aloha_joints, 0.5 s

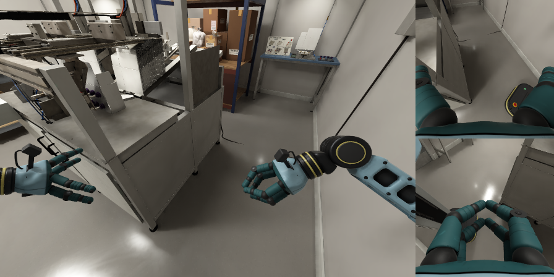R joints 25 68 -19 131 117 -71 43, 341 -113 142, -6 79 -62, 100 8 0, 0, tips 19 -5 130, 19 8 131, -19 6 130, -19 -7 130. L joints -20 44 49 122 -79 84 -132, 400 357 142, 57 -63 -53, -74 -67 0, 112, tips 19 94 113, 19 -93 114, -19 -93 114, -19 93 114. Torso joints 671. Base. Head 0 40. Camera 132 5 497, 77 0 -64, 0 -100 0
[-0.357, 0.765, 0.847, 2.136, -1.374, 1.471, -2.297, 1.00, 0.019, 0.094, 0.113, 0.019, -0.093, 0.114, -0.019, -0.093, 0.114, -0.019, 0.093, 0.114, 0.431, 1.188, -0.330, 2.293, 2.036, -1.240, 0.758, 0.00, 0.019, -0.005, 0.130, 0.019, 0.008, 0.131, -0.019, 0.006, 0.130, -0.019, -0.007, 0.130, 0.671, 0.000, 0.000, 0.000, -0.001, 0.698]

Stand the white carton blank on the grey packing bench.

[-0.355, 0.767, 0.844, 2.135, -1.375, 1.469, -2.296, 1.00, 0.019, 0.094, 0.113, 0.019, -0.094, 0.113, -0.019, -0.095, 0.112, -0.019, 0.094, 0.113, 0.433, 1.186, -0.332, 2.290, 2.036, -1.243, 0.757, 0.00, 0.019, -0.004, 0.129, 0.019, 0.005, 0.129, -0.019, 0.004, 0.129, -0.019, -0.004, 0.129, 0.671, 0.058, -0.057, 0.068, -0.002, 0.698]
